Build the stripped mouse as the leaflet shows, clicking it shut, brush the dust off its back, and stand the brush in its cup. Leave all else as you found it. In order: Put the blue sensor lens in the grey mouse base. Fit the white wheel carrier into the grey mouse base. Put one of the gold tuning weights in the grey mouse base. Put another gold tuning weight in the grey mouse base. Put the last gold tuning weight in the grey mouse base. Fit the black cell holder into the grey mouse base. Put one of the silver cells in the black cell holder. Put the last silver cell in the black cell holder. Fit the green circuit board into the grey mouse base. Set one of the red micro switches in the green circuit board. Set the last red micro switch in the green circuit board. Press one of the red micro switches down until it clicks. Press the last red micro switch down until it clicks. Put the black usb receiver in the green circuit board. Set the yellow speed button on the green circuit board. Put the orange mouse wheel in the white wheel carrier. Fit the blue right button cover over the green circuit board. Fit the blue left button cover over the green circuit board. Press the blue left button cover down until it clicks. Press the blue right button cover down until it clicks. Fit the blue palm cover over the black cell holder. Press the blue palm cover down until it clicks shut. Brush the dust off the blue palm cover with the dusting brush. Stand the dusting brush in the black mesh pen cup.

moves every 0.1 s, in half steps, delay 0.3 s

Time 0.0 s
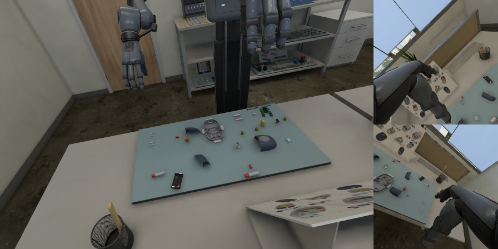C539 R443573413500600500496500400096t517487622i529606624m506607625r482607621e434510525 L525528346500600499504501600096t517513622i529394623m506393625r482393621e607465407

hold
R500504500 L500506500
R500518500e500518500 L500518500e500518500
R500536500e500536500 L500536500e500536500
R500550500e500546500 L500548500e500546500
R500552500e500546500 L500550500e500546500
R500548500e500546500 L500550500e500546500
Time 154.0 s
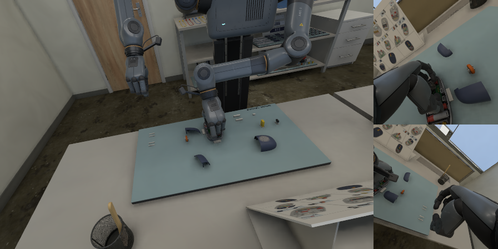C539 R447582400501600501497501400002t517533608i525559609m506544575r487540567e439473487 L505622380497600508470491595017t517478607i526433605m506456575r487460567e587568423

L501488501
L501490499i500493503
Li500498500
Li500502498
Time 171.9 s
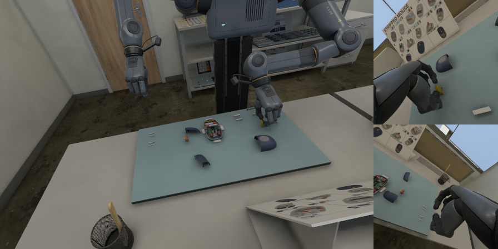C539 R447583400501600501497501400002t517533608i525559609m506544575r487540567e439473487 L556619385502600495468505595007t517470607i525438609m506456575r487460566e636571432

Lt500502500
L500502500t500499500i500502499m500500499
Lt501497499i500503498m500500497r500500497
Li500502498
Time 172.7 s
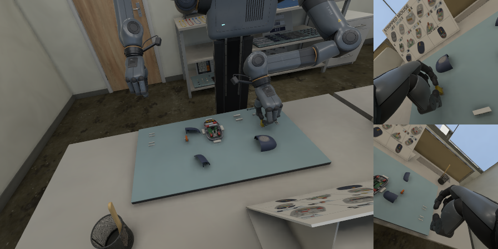C539 R447583400501600501497501400002t517533608i525559609m506544575r487540567e439473487 L556619385502600495468505595002t517469607i525443609m506456573r487460564e636571432

L456464499m500500497r500499497e460498475
L429464498e432502466
L409470495m500500497e412506467
L398478495e401504470
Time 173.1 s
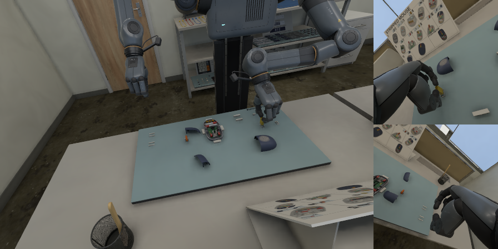C539 R447583400501600501497501400002t517533608i525559609m506544575r487540567e439473487 L554615385502600495468505595002t517469608i525444609m506456569r487460561e634571431

L394486496m500499498r500499499e398498475
L394492496e398494484
L398502498499502501500e402492491
L404514498e411490499
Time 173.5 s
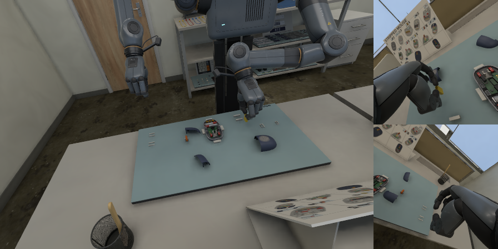C539 R447583400501600501497501400002t517533608i525559609m506544575r487540567e439473487 L537609384502600495468505595002t517469608i525444609m506456566r487459559e617571424

L426522498e431492505
L458528497e460496506
L484526499
L496518499
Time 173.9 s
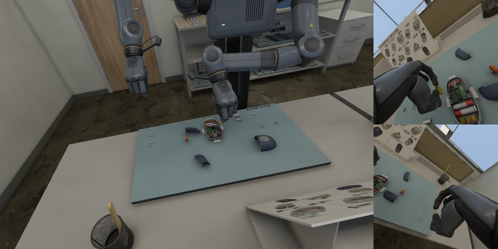C539 R447583400501600501497501400002t517533608i525559609m506544575r487540567e439473487 L515609383502600495468505595003t517469608i525444609m506455565r487458558e595570422

L500510500
hold
hold
hold
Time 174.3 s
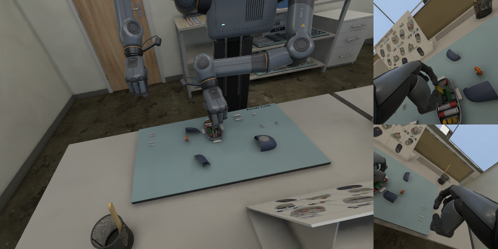C539 R447583400501600501497501400002t517533608i525559609m506544575r487540567e439473487 L509614382502600495469505595003t517469608i525444609m506455565r487458558e590569423

hold
L500502500503502500500
hold
L500502500501502499500
L501502501
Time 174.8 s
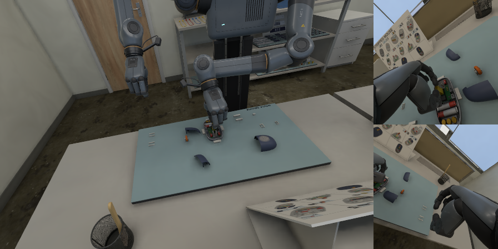C539 R447583400501600501497501400002t517533608i525559609m506544575r487540567e439473487 L508614382501600495469505595003t517469608i525444609m506455565r487458558e590569423

L501502501
L501504499
L501506499
L500506500
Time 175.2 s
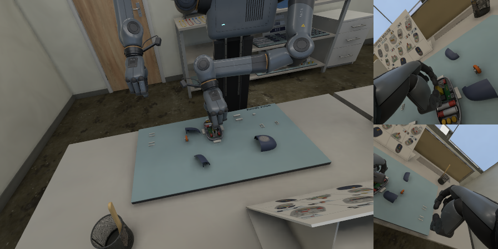C539 R447583400501600501497501400002t517533608i525559609m506544575r487540567e439473487 L508615382502600496470504595003t517469608i525444609m506455565r487458558e590569423

hold
hold
hold
hold
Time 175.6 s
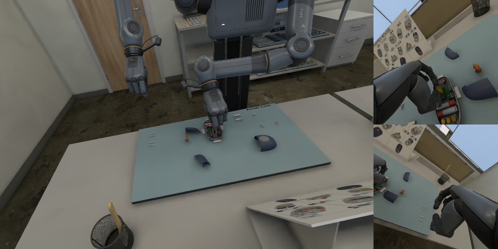C539 R447583400501600501497501400002t517533608i525559609m506544575r487540567e439473487 L509616382502600496470504595003t517469608i525444609m506455565r487458558e590570423

hold
hold
hold
hold
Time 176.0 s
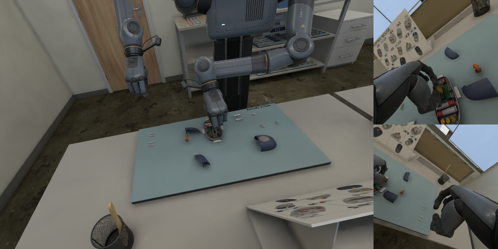C539 R447583400501600501497501400002t517533608i525559609m506544575r487540567e439473487 L508616382502600496470504595003t517469608i525444609m506455565r487458558e590570423

hold
hold
hold
hold
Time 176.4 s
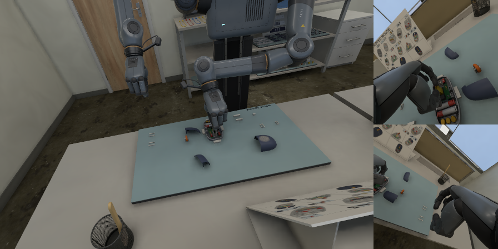C539 R447583400501600501497501400002t517533608i525559609m506544575r487540567e439473487 L508616382502600496470504595003t517469608i525444609m506455565r487458558e590570423

hold
hold
hold
hold
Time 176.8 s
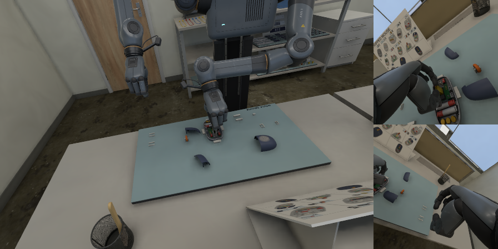C539 R447583400501600501497501400002t517533608i525559609m506544575r487540567e439473487 L508616382502600496470504595003t517469608i525444609m506455565r487458558e590570423

hold
hold
hold
hold
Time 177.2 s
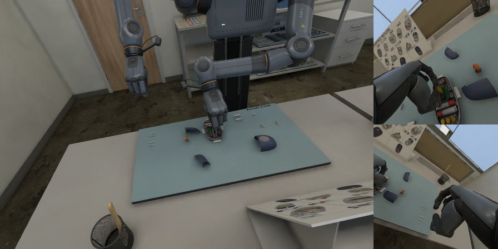C539 R447583400501600501497501400002t517533608i525559609m506544575r487540567e439473487 L508616382502600496470504595003t517469608i525444609m506455565r487458558e590570423

hold
hold
hold
hold
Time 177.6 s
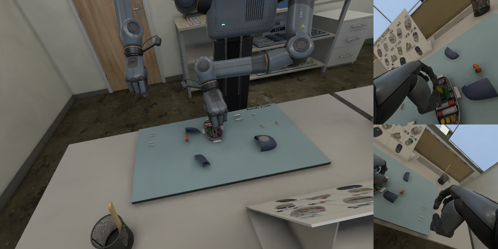C539 R447583400501600501497501400002t517533608i525559609m506544575r487540567e439473487 L508616382502600496470504595003t517469608i525444609m506455565r487458558e590570423

hold
hold
hold
hold
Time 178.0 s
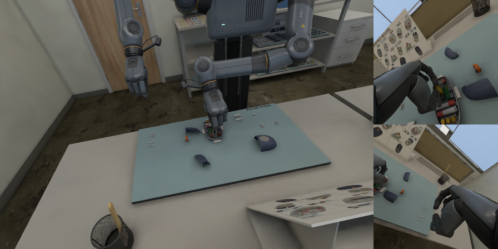C539 R447583400501600501497501400002t517533608i525559609m506544575r487540567e439473487 L508616382502600496470504595003t517469608i525444609m506455565r487458558e590570423

Lt501495498i500503499
hold
hold
hold
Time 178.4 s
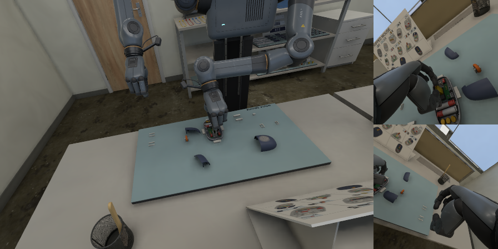C539 R447583400501600501497501400002t517533608i525559609m506544575r487540567e439473487 L508616382502600496470504595003t517469608i525444609m506455565r487458558e590570423

hold
hold
hold
hold
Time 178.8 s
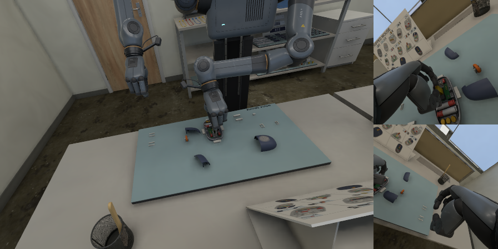C539 R447583400501600501497501400002t517533608i525559609m506544575r487540567e439473487 L508616382502600496470504595003t517469607i525443609m506455565r487458558e590570423

hold
hold
hold
hold
hold
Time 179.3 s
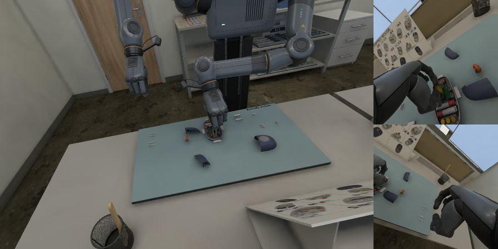C539 R447583400501600501497501400002t517533608i525559609m506544575r487540567e439473487 L508616382502600496470504595003t517469607i525443609m506455565r487458558e590570423

hold
hold
hold
hold
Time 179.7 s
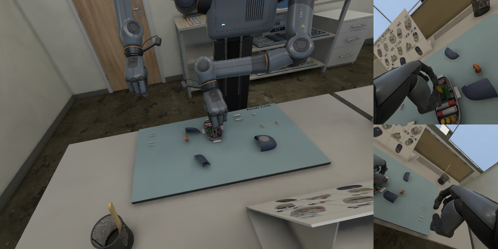C539 R447583400501600501497501400002t517533608i525559609m506544575r487540567e439473487 L508616382502600496470504595003t517469607i525443609m506455565r487458558e590570423

hold
hold
hold
hold
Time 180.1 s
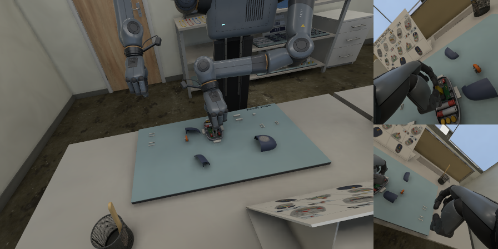C539 R447583400501600501497501400002t517533608i525559609m506544575r487540567e439473487 L508616382502600496470504595003t517469607i525443609m506455565r487458558e590570423

hold
hold
hold
hold
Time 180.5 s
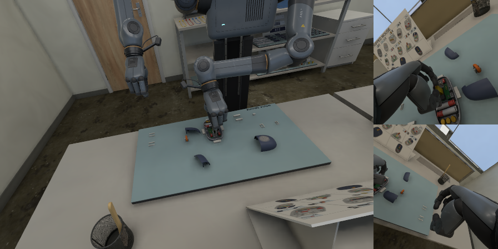C539 R447583400501600501497501400002t517533608i525559609m506544575r487540567e439473487 L508616382502600496470504595003t517469607i525443609m506455565r487458558e590570423

hold
hold
hold
hold
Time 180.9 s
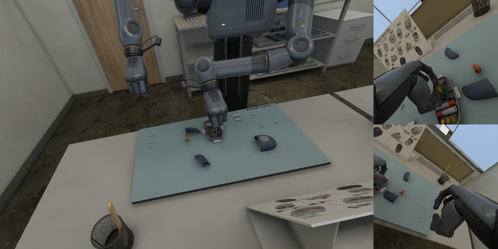C539 R447583400501600501497501400002t517533608i525559609m506544575r487540567e439473487 L508616382502600496470504595003t517469607i525443609m506455565r487458558e590570423

hold
hold
hold
hold
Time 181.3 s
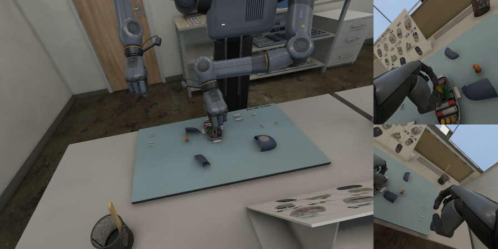C539 R447583400501600501497501400002t517533608i525559609m506544575r487540567e439473487 L508616382502600496470504595003t517469607i525443609m506455565r487458558e590570423

hold
hold
hold
hold
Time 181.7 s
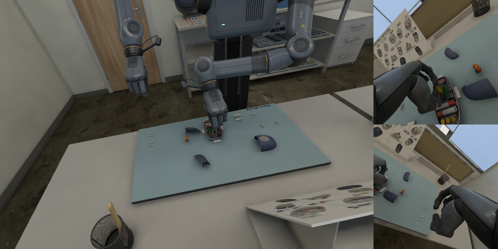C539 R447583400501600501497501400002t517533608i525559609m506544575r487540567e439473487 L508616382502600496470504595003t517469607i525443609m506455565r487458558e590570423

hold
hold
hold
hold
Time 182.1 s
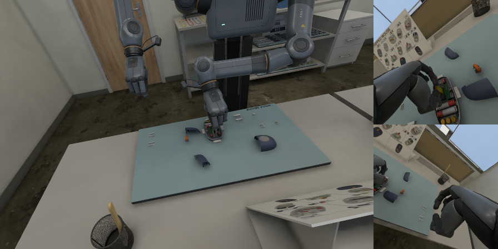C539 R447583400501600501497501400002t517533608i525559609m506544575r487540567e439473487 L508616382502600496470504595003t517469607i525443609m506455565r487458558e590570423

hold
hold
hold
hold
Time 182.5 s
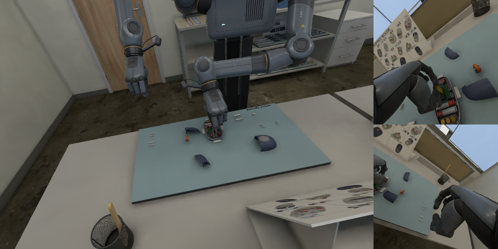C539 R447583400501600501497501400002t517533608i525559609m506544575r487540567e439473487 L508616382502600496470504595003t517469607i525443609m506455565r487458558e590570423

hold
hold
hold
hold
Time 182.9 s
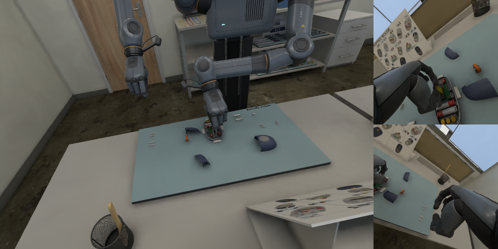C539 R447583400501600501497501400002t517533608i525559609m506544575r487540567e439473487 L508616382502600496470504595003t517469607i525443609m506455565r487458558e590570423

hold
hold
hold
hold
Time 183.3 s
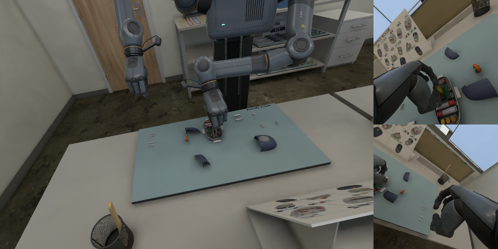C539 R447583400501600501497501400002t517533608i525559609m506544575r487540567e439473487 L508616382502600496470504595003t517469607i525443609m506455565r487458558e590570423

hold
hold
hold
hold
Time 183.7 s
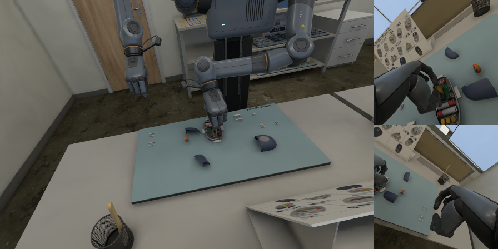C539 R447583400501600501497501400002t517533608i525559609m506544575r487540567e439473487 L508616382502600496470504595003t517469607i525443609m506455565r487458558e590570423

hold
hold
hold
hold
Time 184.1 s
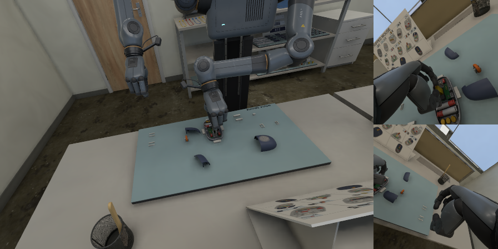C539 R447583400501600501497501400002t517533608i525559609m506544575r487540567e439473487 L508616382502600496470504595003t517469607i525443609m506455565r487458558e590570423

Lt500498499i500502499
Lt500499500i500501500
Lt500501500i500499500
Lt500502500i500498500
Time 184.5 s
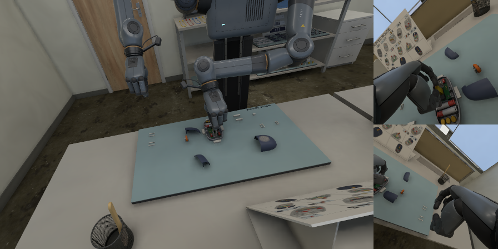C539 R447583400501600501497501400002t517533608i525559609m506544575r487540567e439473487 L508616382502600496470504595003t517469607i525443609m506455565r487458558e590570423

Lt500503500i500497500
Lt500504500i500494500m500500502r500501502
Lt500501500m500501505r500501505
Lt500499500m500501507r500502506
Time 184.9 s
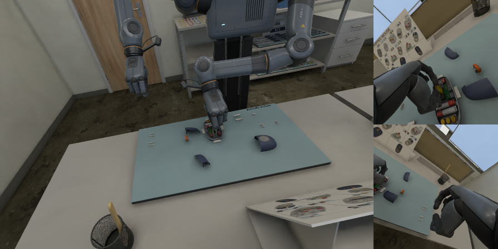C539 R447583400501600501497501400002t517533608i525559609m506544575r487540567e439473487 L508616382502600496470504595004t517470607i525442609m506455565r487458558e590570423

L497494500500504500500m500501507r500501506
L493482499500512500500m500500505
L486478494500526500500r500500503
L474484492500542500500
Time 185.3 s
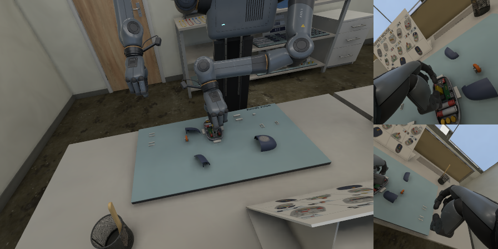C539 R447583400501600501497501400002t517533608i525559609m506544575r487540567e439473487 L508616382502600496470504595008t517471607i525437610m506456570r487460563e590570423

L467492490499552501500m500500501
L465496490499556501500e522474474
L465498490500558503500e521472473
L463500489500558503500e518474476
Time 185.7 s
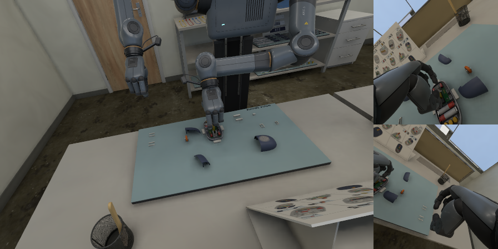C539 R447583400501600501497501400002t517533608i525559609m506544575r487540567e439473487 L504613381501600496493504600007t517470607i525437610m506456574r487460567e592567420

L463502489499558501500
L465504490499558501500
L465504487500558503500
L465506487500558503500
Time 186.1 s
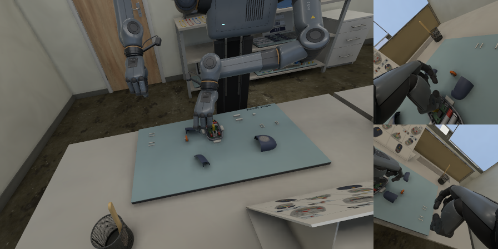C539 R447583400501600501497501400002t517533608i525559609m506544575r487540567e439473487 L496612378499600495535505594007t517470607i525437610m506456575r487460567e596562415

L463506489500558503500
L463508489500558503500e483458477
L466510489501556501500e473456479
L470512490500548500500e469460486
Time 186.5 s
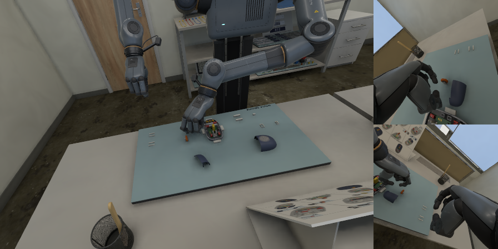C539 R447583400501600501497501400002t517533608i525559609m506544575r487540567e439473487 L489613376497600496571505570007t517470607i525437610m506456575r487460567e597557411

L476514493500536503500
L486512494500522503500
L494510497500512500500
L500508500
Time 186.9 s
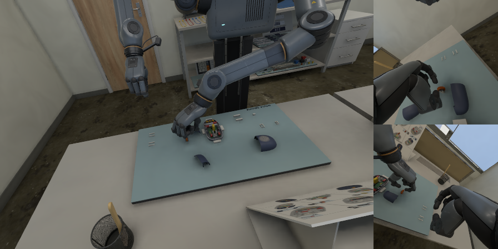C539 R447583400501600501497501400002t517533608i525559609m506544575r487540567e439473487 L481616374495600498592505539007t517470607i525437610m506456575r487460567e591548407

L500506500
hold
hold
hold
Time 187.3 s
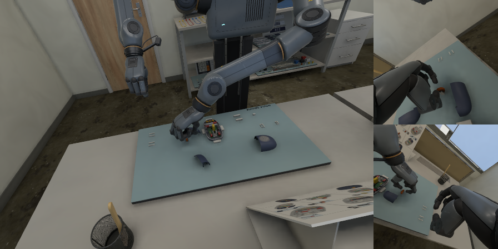C539 R447583400501600501497501400002t517533608i525559609m506544575r487540567e439473487 L480618373495600498595506532007t517470607i525437610m506456575r487460567e588546407

L501506501t500499500i500501499
L501510501500500503500
L500510500
hold
hold
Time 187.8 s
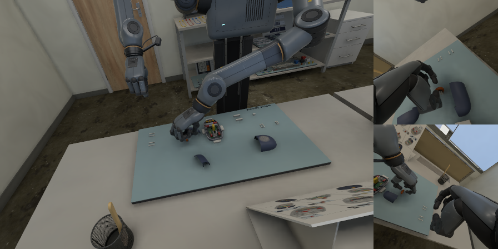C539 R447583400501600501497501400002t517533608i525559609m506544575r487540567e439473487 L480619373495600498595506532007t517470607i525437609m506456575r487460567e588547407

hold
Lt500496500i499505500
hold
hold
Lt500497500i499505500
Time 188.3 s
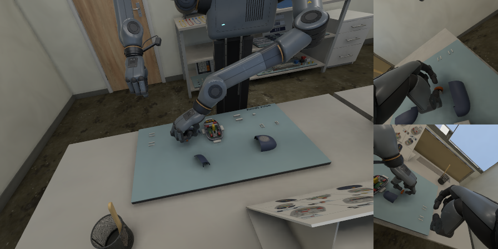C539 R447583400501600501497501400002t517533608i525559609m506544575r487540567e439473487 L480620373494600498595507532006t517469607i525438609m506456575r487460567e588548408

hold
Lt500497500i499505500
Lt500497500i499505500
Lt500499499i500501499
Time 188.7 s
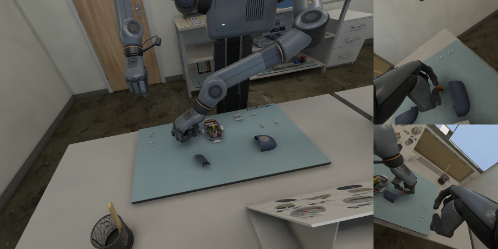C539 R447583400501600501497501400002t517533608i525559609m506544575r487540567e439473487 L480620373494600498595507532000t517465608i525444609m506456575r487460567e588548408

Lt501497498i500502498m500500497r500500497
Li500502497
L501496501t501496498i500505498m500500497r500500497
L501488501m500500497r500500497
